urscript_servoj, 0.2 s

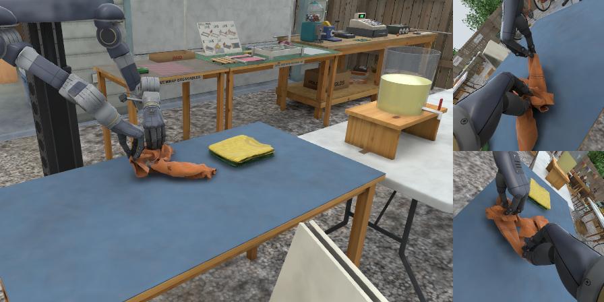R joints -34 61 59 57 -13 -94 -84, 587 -13 94, 0 0 -100, 26 97 0, 0, tips 15 40 125, 22 52 126, 3 49 125, -12 47 122, -28 49 109. L joints 48 23 -64 102 28 -67 -8, 506 108 64, 12 -7 -99, -86 50 -14, 0, tips 10 -49 120, 20 -58 125, 2 -61 126, -13 -53 122, -27 -54 109. Torso joints 566. Base. Camera 1650 -598 639, -66 63 -41, 68 73 3
servoj([-0.6002, 1.0733, 1.0343, 0.9966, -0.2187, -1.6387, -1.4629]) # right
rq_move(255) # right
set_thumb([0.015, 0.040, 0.125]) # right
set_index([0.022, 0.052, 0.126]) # right
set_middle([0.003, 0.049, 0.125]) # right
set_ring([-0.012, 0.047, 0.122]) # right
set_little([-0.028, 0.049, 0.109]) # right
servoj([0.8350, 0.4007, -1.1151, 1.7875, 0.4855, -1.1608, -0.1329]) # left
rq_move(255) # left
set_thumb([0.010, -0.049, 0.120]) # left
set_index([0.020, -0.058, 0.125]) # left
set_middle([0.002, -0.061, 0.126]) # left
set_ring([-0.013, -0.053, 0.122]) # left
set_little([-0.027, -0.054, 0.109]) # left
set_torso([0.566])
set_base([0.000, 0.000, 0.0000])

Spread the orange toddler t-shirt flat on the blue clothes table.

servoj([-0.5498, 1.0723, 1.0293, 0.9548, -0.2113, -1.6253, -1.4909]) # right
set_thumb([0.021, 0.084, 0.099]) # right
set_index([0.018, 0.024, 0.112]) # right
set_middle([0.005, 0.038, 0.119]) # right
set_ring([-0.012, 0.048, 0.122]) # right
servoj([0.7484, 0.4403, -1.1061, 1.7103, 0.4672, -1.1391, -0.0737]) # left
set_thumb([0.020, -0.078, 0.102]) # left
set_index([0.020, -0.035, 0.114]) # left
set_middle([0.004, -0.047, 0.120]) # left
